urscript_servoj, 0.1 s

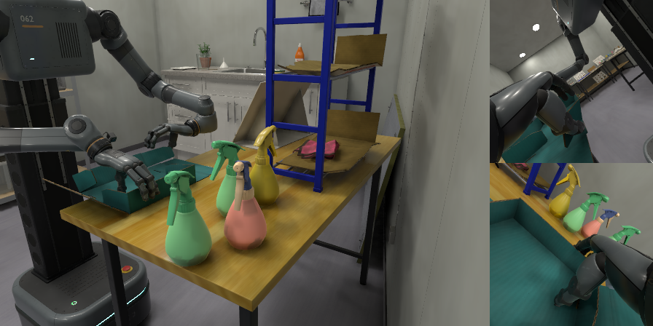R joints 4 22 -42 100 -16 -47 49, 540 -76 30, 24 5 -97, 96 17 24, 93, tips 17 -8 123, 28 100 125, 6 102 125, -18 102 121. L joints -1 39 -11 93 118 -94 -96, 351 169 57, -19 -66 -72, 18 70 -69, 58, tips 17 -9 124, 27 -84 125, 6 -84 124, -16 -84 121. Torso joints 680. Base. Camera 1250 -613 413, -53 78 -34, 83 56 -1
servoj([0.0624, 0.3852, -0.7332, 1.7483, -0.2862, -0.8274, 0.8466]) # right
rq_move(9) # right
set_thumb([0.017, -0.008, 0.123]) # right
set_index([0.028, 0.100, 0.125]) # right
set_middle([0.006, 0.102, 0.125]) # right
set_ring([-0.018, 0.102, 0.121]) # right
servoj([-0.0197, 0.6721, -0.1992, 1.6237, 2.0563, -1.6357, -1.6674]) # left
rq_move(101) # left
set_thumb([0.017, -0.009, 0.124]) # left
set_index([0.027, -0.084, 0.125]) # left
set_middle([0.006, -0.084, 0.124]) # left
set_ring([-0.016, -0.084, 0.121]) # left
set_torso([0.680])
set_base([0.000, 0.000, 0.0000])

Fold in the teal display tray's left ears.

servoj([0.0472, 0.3788, -0.7377, 1.7085, -0.3275, -0.7837, 0.8643]) # right
rq_move(45) # right
set_thumb([0.016, -0.003, 0.124]) # right
set_index([0.027, 0.091, 0.128]) # right
set_middle([0.006, 0.103, 0.125]) # right
servoj([0.0585, 0.6631, -0.2249, 1.5999, 2.0627, -1.6131, -1.6198]) # left
rq_move(100) # left
